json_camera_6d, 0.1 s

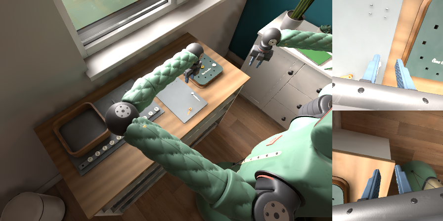R 541 -282 1162, -2 48 88, 92 36 -18, 30. L 136 -185 1103, -1 47 88, 75 -58 32, 33. Base. Camera 968, 1 -48 -88
{"right": {"position": [0.541, -0.282, 1.162], "rotation": [0.401, -0.801, 0.445, 0.916, 0.360, -0.178], "gripper": 0.030}, "left": {"position": [0.136, -0.185, 1.103], "rotation": [-0.662, -0.663, 0.349, 0.749, -0.580, 0.319], "gripper": 0.033}, "base": [0.000, 0.000, 0.000]}

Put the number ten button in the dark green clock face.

{"right": {"position": [0.541, -0.282, 1.162], "rotation": [0.401, -0.801, 0.445, 0.916, 0.359, -0.179], "gripper": 0.030}, "left": {"position": [0.087, -0.145, 1.081], "rotation": [-0.662, -0.661, 0.352, 0.749, -0.578, 0.323], "gripper": 0.033}, "base": [0.000, 0.000, 0.000]}
